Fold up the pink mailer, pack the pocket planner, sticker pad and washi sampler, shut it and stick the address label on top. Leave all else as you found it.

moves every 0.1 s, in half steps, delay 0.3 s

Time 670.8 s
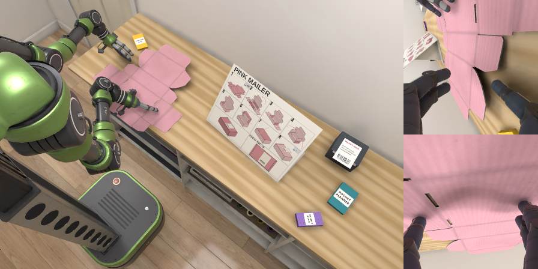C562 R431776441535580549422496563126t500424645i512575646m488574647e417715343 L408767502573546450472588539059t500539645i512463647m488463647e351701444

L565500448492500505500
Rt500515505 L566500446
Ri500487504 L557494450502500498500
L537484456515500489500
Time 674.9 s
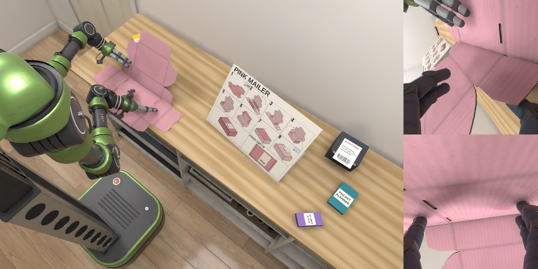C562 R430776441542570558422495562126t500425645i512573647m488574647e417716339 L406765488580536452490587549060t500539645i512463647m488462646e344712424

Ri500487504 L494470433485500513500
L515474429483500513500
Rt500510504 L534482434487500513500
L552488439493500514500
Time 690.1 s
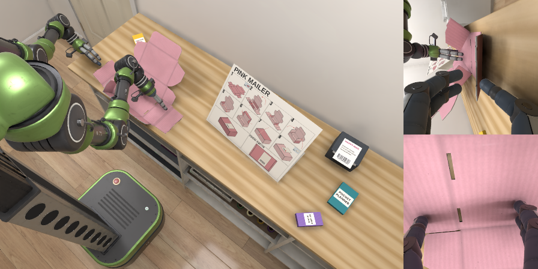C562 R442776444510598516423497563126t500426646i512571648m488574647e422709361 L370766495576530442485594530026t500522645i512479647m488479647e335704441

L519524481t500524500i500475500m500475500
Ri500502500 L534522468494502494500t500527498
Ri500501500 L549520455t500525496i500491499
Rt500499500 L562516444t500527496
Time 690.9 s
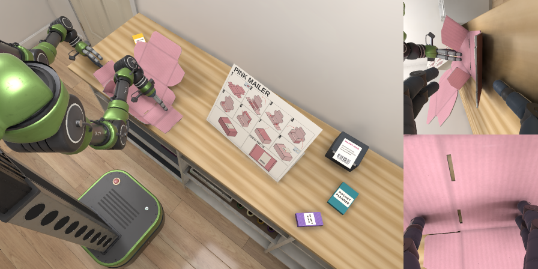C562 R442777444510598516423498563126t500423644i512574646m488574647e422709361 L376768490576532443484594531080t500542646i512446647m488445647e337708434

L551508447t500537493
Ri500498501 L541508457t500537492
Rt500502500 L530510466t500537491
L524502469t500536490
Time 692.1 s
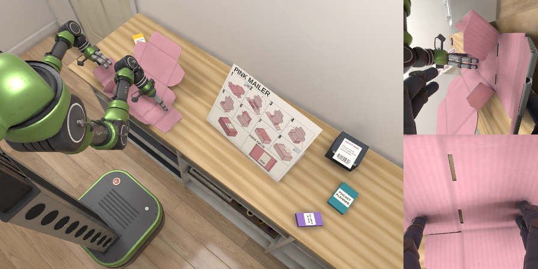C562 R442777443510598515423498563126t500424645i512576646m488574647e422709361 L390759475576528441487595529118t500580639i512445647m488445647e340714418

L526476472485502485500t500482506
Ri500495502 L528482474487502485500t500480505
Ri500494502 L528488474489502487500t500481504
L519492481t500483503
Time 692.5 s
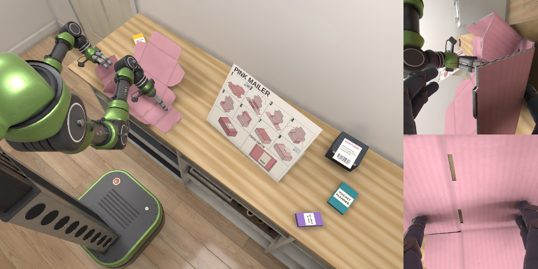C562 R442777443510598515422498563126t500424645i512575646m488574647e422709361 L394754470577520439494597523114t500576641i512445647m488445647e340715415

Lt500486502
Ri500493502 L492502505502500502500t500490501
Rt500505502 L475506520506500506500t500493500
L462520536511498513500t500497500
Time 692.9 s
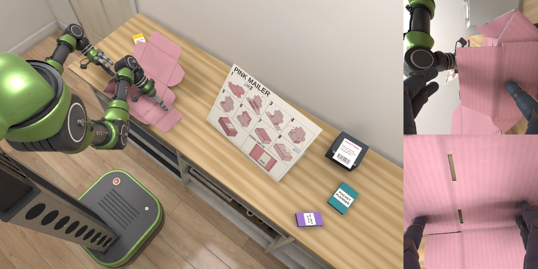C562 R442777443510598515422498563126t500424645i512575646m488574647e422709361 L397752467577511437500598518093t500555646i512445647m488445647e341715414

Ri500492503 L457534545513498515500t500499500
Rt500505503 L463542546517496519500t500502500
L469540542517496521500t500503500
Rt500506503i500491504 L480528529513496517500t500505500
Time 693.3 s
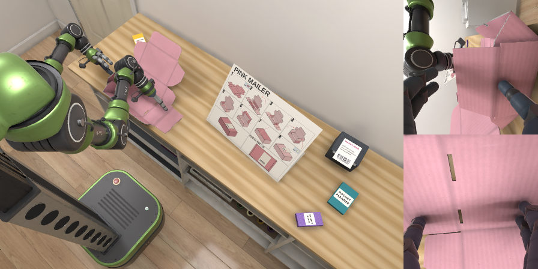C562 R442777443511598515423498563126t500424645i512576645m488574647e422709361 L393754471577518439495597522087t500549646i512445647m488445647e340714417

L489516515509498511500t500505500
Ri500491504
Rt500506502
Ri500490504 L500500500
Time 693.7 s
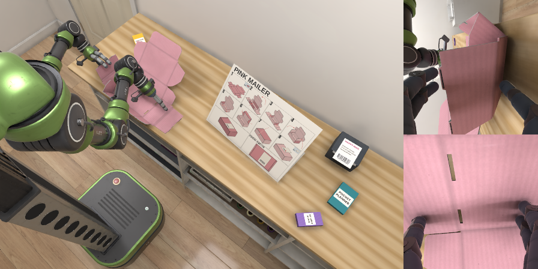C562 R442777444511598515423499563126t500424645i512575646m488574647e422709361 L389759476576529442486595529091t500553646i512445647m488445647e340713419

Rt500506502
R498514496t500510501i500488502m500493500 L494490506502500502500t500496500i500505500m500504500
R498498496t500513500i500486501m500488500 L481472519507498508500
R505482488500500498500m500489500 L470444528517496515500i500505500m500504500
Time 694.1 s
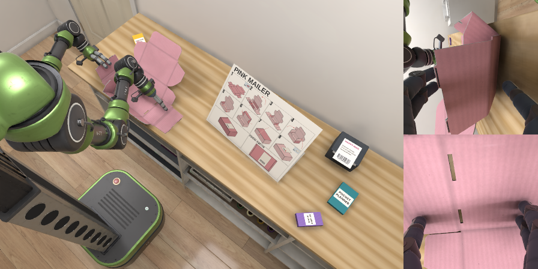C562 R442777443511598515423498563126t500424645i512576646m488573647e422709361 L389760477576531442485594530093t500555646i512445647m488445647e340714419

R518466469510498507500t500514501i500483502m500490499 L470410528530494526500t500496500i500504500m500504500
R537454448521496519500t500513500i500485501m500489499 L487386509544490533500t500495500i500505500m500504500
R555446431532492532500t500512500i500488500m500489500 L518378477556488538500t500499500i500501500m500502500
R565446426539490541500t500512500i500488500m500488500 L552400443562484540500t500495500i500505500m500504500
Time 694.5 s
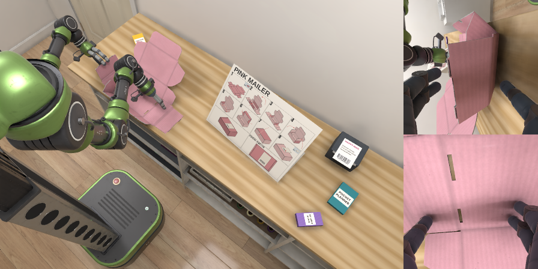C562 R443775443510598516422498563107t500437645i512563646m488560647e422710359 L385754481574540446478590537084t500551646i512451646m488449647e339714418

R571450428545488547500t500512500i500488500m500487500 L581440417564482540500t500500499i500499500m500501500
R570458440549486547500t500512500i500488500m500488500 L600486404562480538500t500501500
R565468456551484547500t500504500i500496500m500497500 L606522403560480538500t500502500m500499500
R558478474553484548500t500501500i500498500m500499500 L600550410556480538500
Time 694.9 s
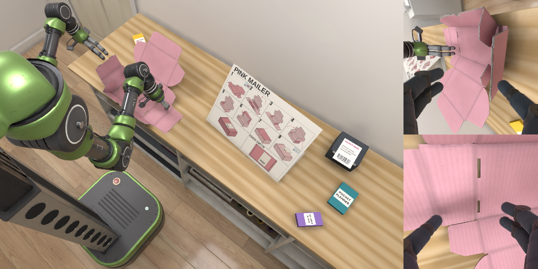C562 R451767432489593534423471556077t500453646i512548646m488546647e426716339 L390738476565570469456567559076t500547646i512454646m488453647e340717404

R553488491553482548500t500503500i500497500m500497500 L589580428547480543500
R550496509553482546500t500514498i500489499m500489499 L576610447537482546500
R552506531553482544500t500503500i500496500m500497500 L560632470525482550500
R549514547552482539500 L543640485515486547500
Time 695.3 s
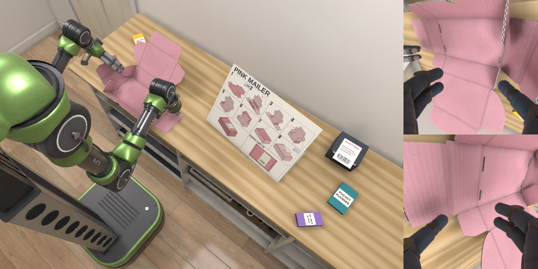C562 R461762428459571558433434533064t500459645i512541646m488539647e426717329 L407747461546589503435531569080t500549646i512452646m488452647e334717390

R539520555544484533500 L526630496503488542500
R512526559535488524500m500502500 L514608501496492534500
R472534564 L506576500
R448536563510498507500 L500550500
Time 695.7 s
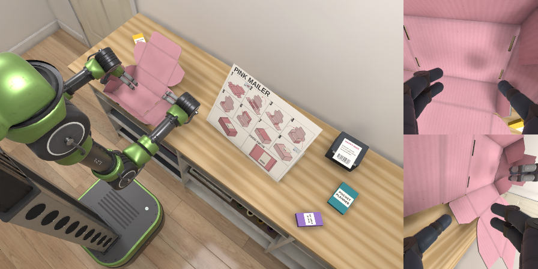C562 R468764434441545567446416509058t500462645i512538646m488537646e433716334 L414766459524596514425509566080t500549646i512452646m488452647e340717395

R451526545 L496532498
L496526498
L496526498
hold
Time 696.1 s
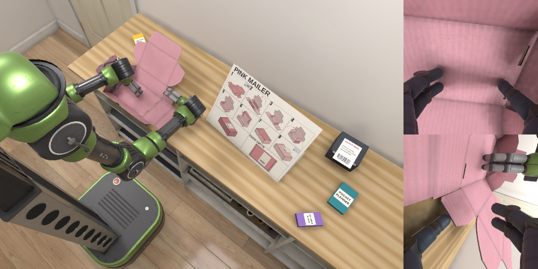C562 R463768444437535569451413500059t500461646i512538646m488538646e436715340 L415776459514598513423503564080t500549645i512452646m488452647e346717398

L496526498496502500500
hold
Li500499502
hold
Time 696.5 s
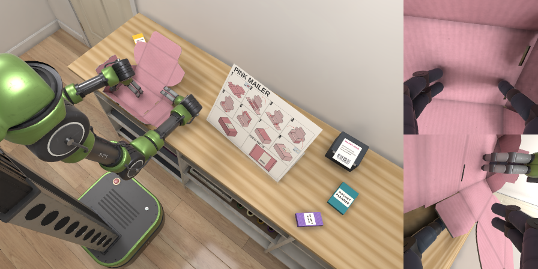C562 R462769445437535569451413500059t500461646i512538646m488538646e436714340 L415776459514598513423502564080t500550645i512452645m488452647e346717398

Lt500499501
Li500499502
R500502504
Lt500499502
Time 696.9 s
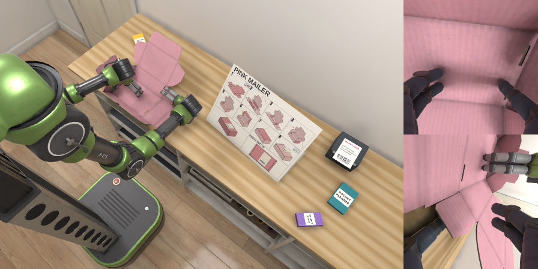C562 R462769445437535569451413500059t500461646i512538646m488538646e436715340 L415776459514598513423503564080t500550645i512452646m488452647e346717398

hold
R498500504 Li500498502
hold
hold
R491482487496500504500
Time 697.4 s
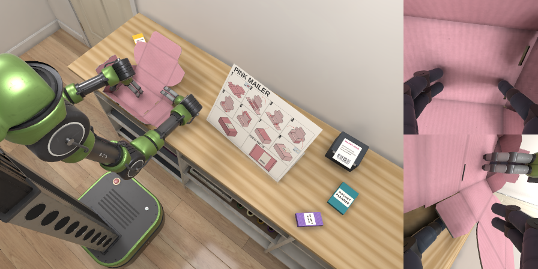C562 R462769445437535569451413500059t500461646i512538646m488538646e436714341 L415775459514598513423502564080t500549646i512453647m488452647e347717398

R480464475494500506500
R464450470489500509500
R451446479485500511500 Lt500499500
R440452496483500515500 Li500497501
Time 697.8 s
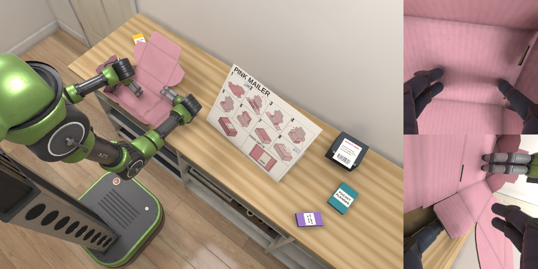C562 R460767443437535569452412501060t500461646i512538646m488538646e435715339 L415775459514598513423502564080t500549646i512453647m488452647e346717398

R435460514483500515500
R434474532485500509500
R435486546488500501500t500502500
R442502556488502495500
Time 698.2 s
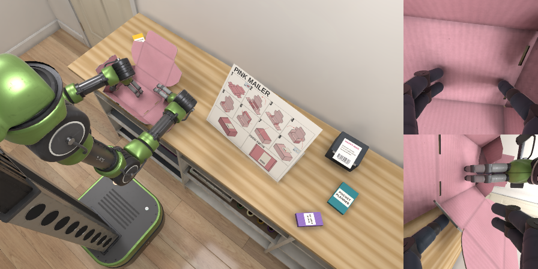C562 R451759442434537566459409510061t500459646i512538646m488538646e432716336 L415775459514598512423503564080t500549645i512452647m488452647e346717398

R452514561491502491500t500503500
R466522558493502492500 Li500497501
R479526553493502492500
R491526544
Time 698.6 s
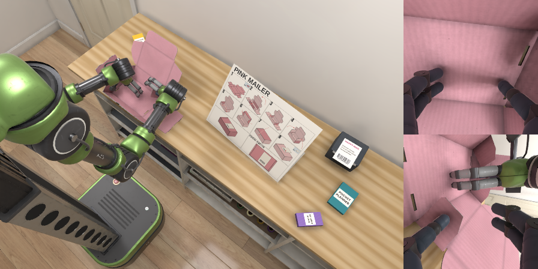C562 R442759450436542564457411516059t500461646i512538646m488538646e431715340 L415775459514598512423503564080t500549645i512452647m488452647e346717398

R498522534 L496526498i500497501
R501516520t500499499
R501506508
R501490484502500502500
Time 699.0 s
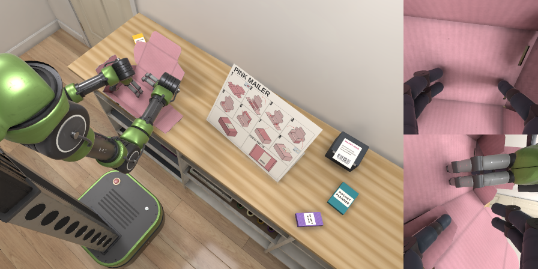C562 R440763456437546563455413518058t500463646i512538646m488538646e433714346 L415776459514598512423503564080t500549645i512452647m488452647e346717398

R505474460504498504500t500498500
R520468437507498508500t500498501 Lt500500501
R539468428509498511500
R555482429511498509500
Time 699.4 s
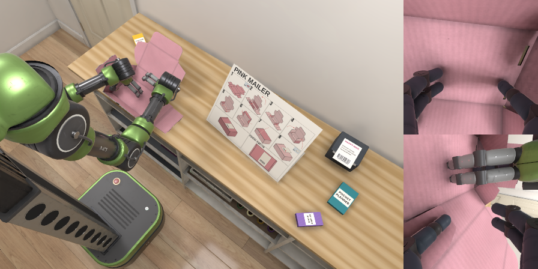C562 R441761454437545563456412517059t500462645i512538646m488538646e432714345 L415776459514598512423503564080t500549645i512452647m488452647e346717398

R560496436512498507500
R547512427506498506500
R528520412497498508500
R507524392489498509500t500501500
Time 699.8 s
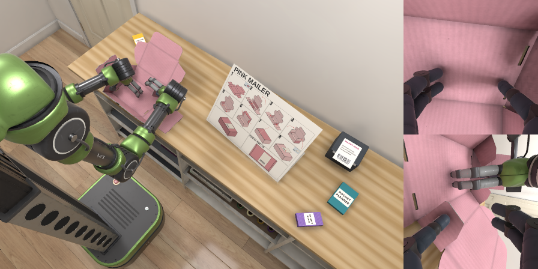C562 R447758444434538565459410512061t500460646i512538646m488538646e431716337 L415775459514598513423503564080t500549645i512452647m488452647e346717398

R489524383487500511500
R476522378487500511500
R467520386489500509500
R473514418
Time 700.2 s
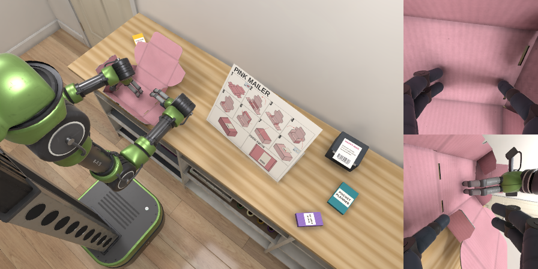C562 R450761428432537564463408515060t500461646i512538646m488538646e427717329 L415775459514598513423503564080t500549645i512452647m488452647e346717398

R483508455
hold
hold
R500500502
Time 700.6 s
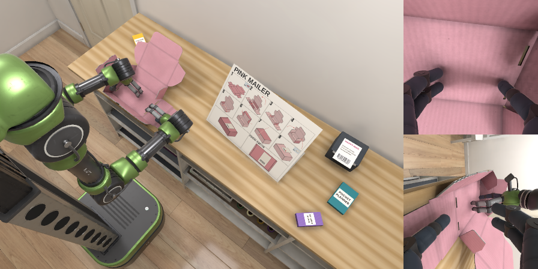C562 R446763412431537562467407519060t500461646i512538646m488538646e420717320 L415775459514598513423503564080t500549645i512452647m488452647e346717398

Lt500500502
R487504489498500502500
R464514466496500502500 Li500496500
R439524458
R421528477 Lt500502500i500498500
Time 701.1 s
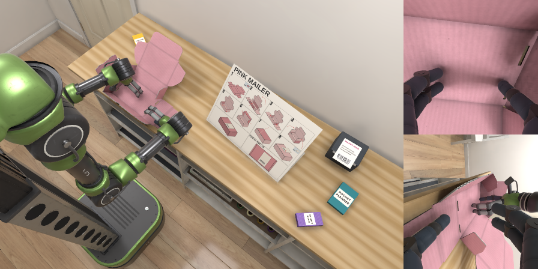C562 R446763412431537562467407519060t500461646i512538646m488538646e419717319 L415775459514598513423502564080t500549646i512452647m488452647e346717398

R435516508 Lt500498500i500503501m500503500
R471490540 Lt500494500i500506501m500506500
R504468560 Lt500493500i500505501m500505500
R517456571 Lt500495500i500504501m500502500
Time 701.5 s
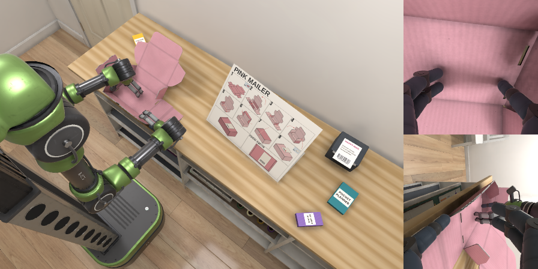C562 R435767407430538561468408520060t500461646i512538646m488538646e414716312 L415775459513598513423502564080t500549646i512453646m488453647e347717398

R509458575 Lt500496500i500503501m500499500
R491462576 Lt500497500i500502501m500498500
R473472572498500500500 Lm500497500
R456484567496500496500 Lt500498501
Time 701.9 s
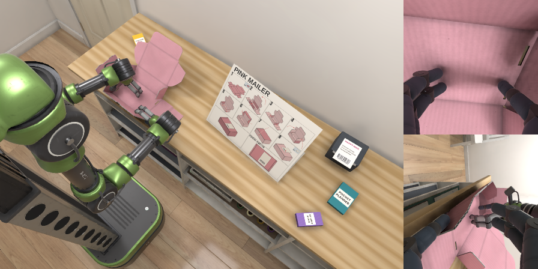C562 R436762417431538561468408521061t500460646i512538646m488538646e419717317 L415776459514598513423502564078t500549645i512452646m488457647e346717398

R442496556494500494500 Li500501501m500498500
R435508544493500492500 Lt500499501
R434516528493500492500
R439522514493502492500 Lm500499500
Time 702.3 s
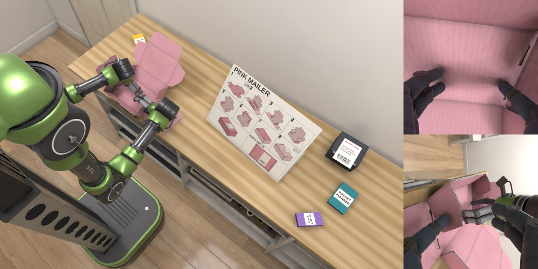C562 R431758428431540560466409522061t500460646i512538646m488538646e422717322 L415776459514598513423503564079t500549645i512452646m488454647e346717398

R448522503494502494500
R460522497
R472516494498500498500t500501499
hold
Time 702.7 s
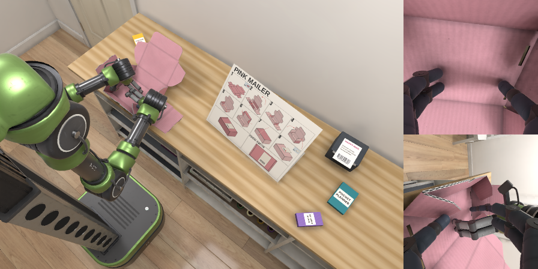C562 R421761431433546559462411526060t500461646i512538646m488538646e422717322 L415776459514598513423503564080t500549645i512452646m488453647e346717398

R504498502 Li500500501
R530484508502500504500 Lm500499500
R556474504506500506500t500499501
R577472491509498511500
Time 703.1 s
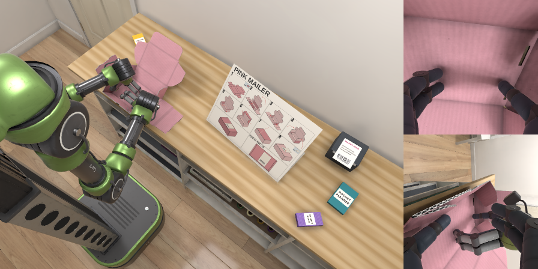C562 R418763430434547559461412527059t500462645i512538646m488538646e422717320 L415776459514598513423503564080t500549645i512452646m488453647e346717398

R582480471509498511500
R577492455509500511500
R557500454
R534504468504500504500
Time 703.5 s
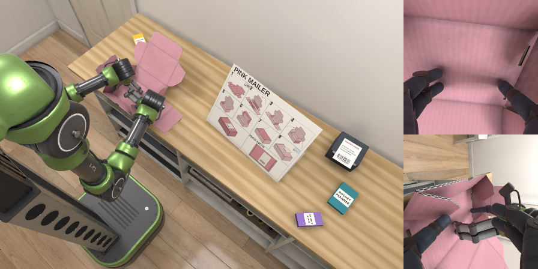C562 R426759430432542560465410524059t500461645i512538646m488538646e422717322 L415776459514598513423503564080t500549645i512452646m488453647e346717398

hold
hold
hold
hold
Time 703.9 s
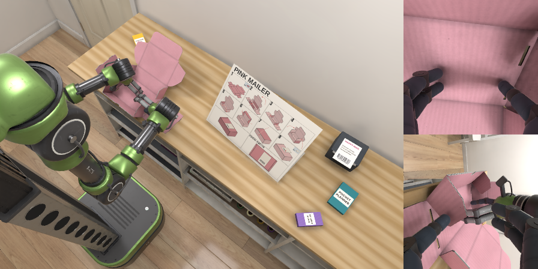C562 R435759423430537561468407520060t500461646i512538646m488538646e421717321 L415776459514598513423502564080t500549645i512452646m488453647e346717398

hold
R525482488t500496500i500504500m500504500
R550464477496502504500t500487500i500512500m500513500
R559460482484510523500t500480500i500520500m500520500
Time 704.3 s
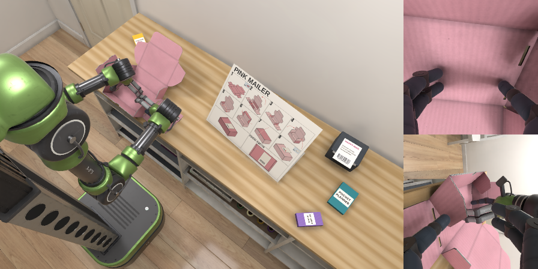C562 R435759423430537561468407520060t500461646i512538646m488538646e421717321 L415776459514598513423502564080t500549645i512452646m488453647e346717398

R554470495469518546500t500478500i500525500m500522500
R539484513455526569500t500475500i500525500m500525500
R527494522449530581500
R516498527446534587500
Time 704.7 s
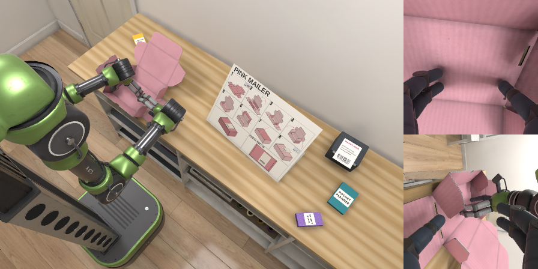C562 R443753420429534562478406527097t500442646i512557647m488556647e424717324 L415776459514598513423502564080t500549645i512452646m488453647e346717398

R508500529448538587500t500498499
R502500532448544587500
R494502536450546587500
R485502543446542591500
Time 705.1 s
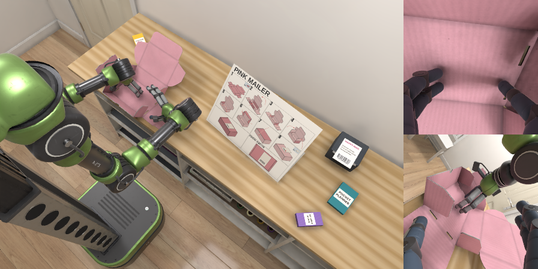C562 R446752424429519568527419552126t500425646i512574647m488574647e432716333 L415776459514598513423502564080t500549645i512452646m488453647e346717398

R479502549444536593500
R472502556444526593500
R468504556450518587500
R475502542466510562500
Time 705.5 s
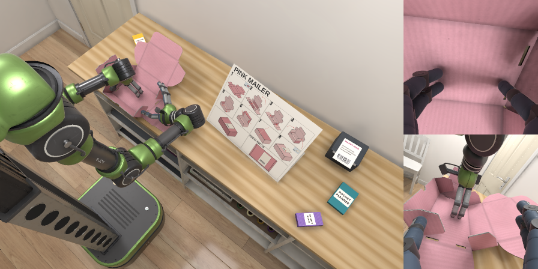C562 R445752430440508580572460557126t500425645i512574647m488574647e435715336 L415776459514598513423502564080t500549645i512452646m488453647e346717398

R484502523480504535500
R493500510
R498500504498500504500
R498500502
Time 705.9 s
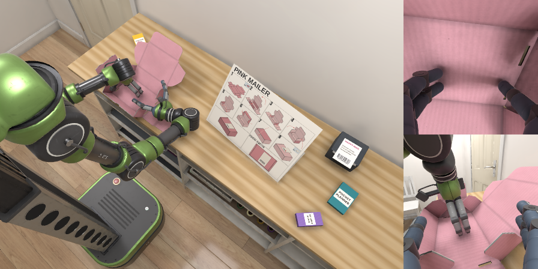C562 R441752437444503583583502556126t500425645i512574647m488574647e437714341 L415776459514598513423502564080t500549645i512452646m488453647e346717398

hold
Rt500498499i500502499m500502499
Rt500491495i500509495m500509495
Rt500481489i500519489m500519489
Rt500476485i500524485m500524485
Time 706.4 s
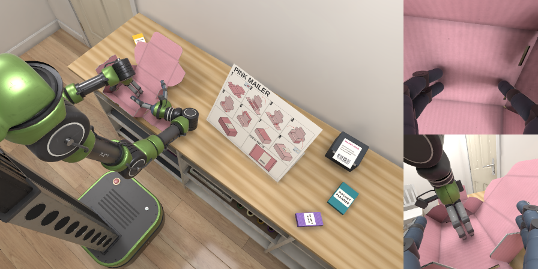C562 R441752438444503583583505556126t500424645i512575646m488575646e438714341 L415776459514598513423502564080t500549645i512452646m488453647e346717398

Rt500480486i500520486m500520486
Rt500489491i500512491
hold
hold
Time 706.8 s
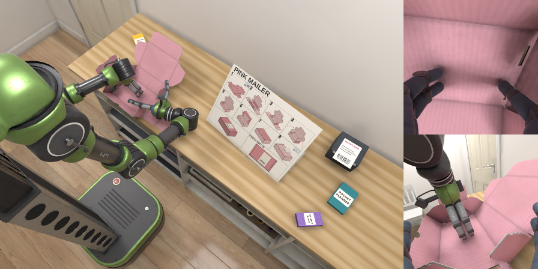C562 R441752438444503583583505556126t500399629i512599632m488599631e438714341 L415776459514598513423502564080t500549645i512452646m488453647e346717398

hold
R493504512t500505503i500495503m500494503
R485508519t500506504m500494504
R478510527i500495503m500494504
R476512529t500503502i500498501m500499500
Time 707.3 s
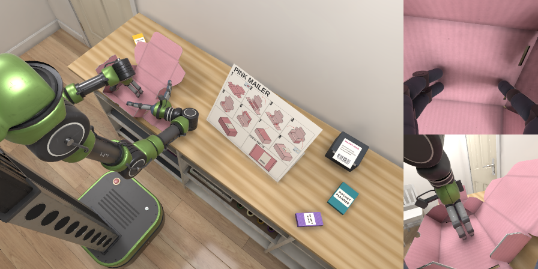C562 R441752438444503583583505555126t500398628i512601630m488600630e438714341 L415776459514598513423502564080t500549645i512452646m488453647e346717398

R480516527t500504503i500497502m500495503
R484520523t500503502i500497502m500498501
R487522517t500505503i500496502m500497502
R489522515t500501500i500499500m500500499
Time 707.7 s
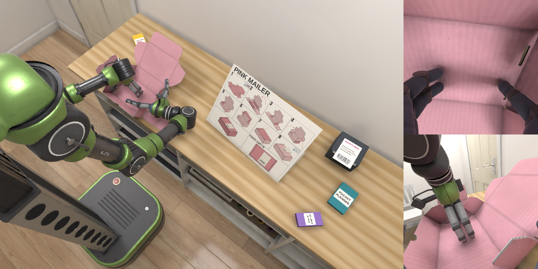C562 R438754442444503583583505555126t500404632i512596633m488594633e438713344 L415776459514598513423502564080t500549645i512452646m488453647e346717398

R493520512498500504500
R496518506496500506500m500501499
R492512493498498504500
R485506481500496498500m500502499
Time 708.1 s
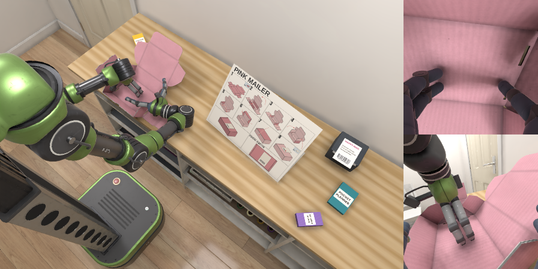C562 R436757444444503583583505555126t500407633i512593634m488592634e440712347 L415776459514598513423502564080t500549645i512452646m488453647e346717398

R480502471502494496500
R476502464502492496500m500501500
R474504462502492496500
R474508462502492494500
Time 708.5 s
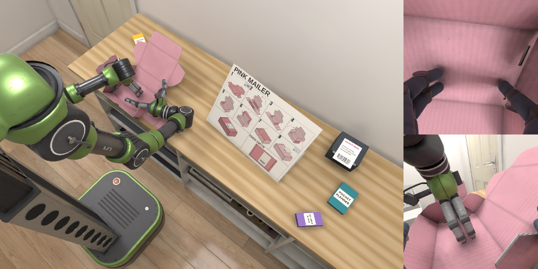C562 R435758443443503582582506556126t500407633i512593634m488593634e439713346 L415776459514598513423502564080t500549645i512452646m488453647e346717398

R474512462502492496500
R476514464502492496500
R476516464m500498501
R476518468500496498500
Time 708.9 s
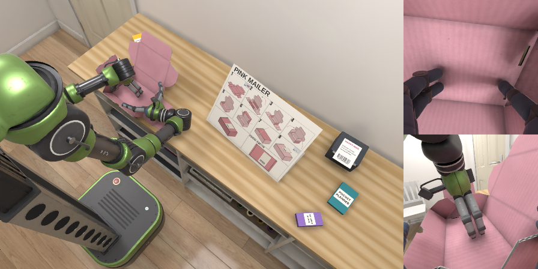C562 R431758437440503580580502560126t500407633i512593634m488595633e436714342 L415776459514598513423502564080t500549645i512452646m488453647e346717398

R481524477505498492500m500498501
R489528487511498485500
R494530496516498477500
R496532498516498477500
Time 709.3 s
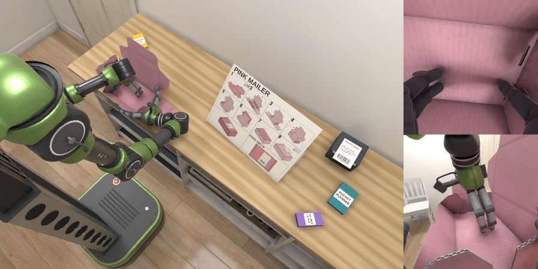C562 R427760432438503578578498562126t500407633i512593634m488593634e433715338 L415776459514598513423502564080t500549645i512452646m488453647e346717398

R498524498511500483500m500498501
hold
R498510500
hold
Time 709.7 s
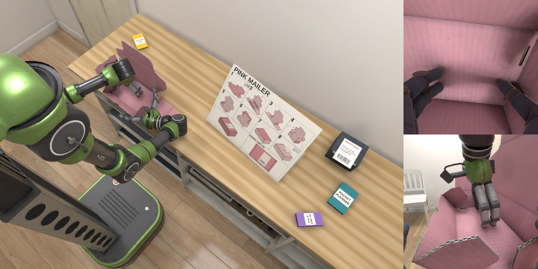C562 R426764431437504578576483562126t500407633i512593634m488594634e433716338 L415776459514598513423502564080t500549645i512452646m488453647e346717398

Rm500498501
hold
Rt500504503i500496503m500495503
R502506500t500512509i500488509m500488509
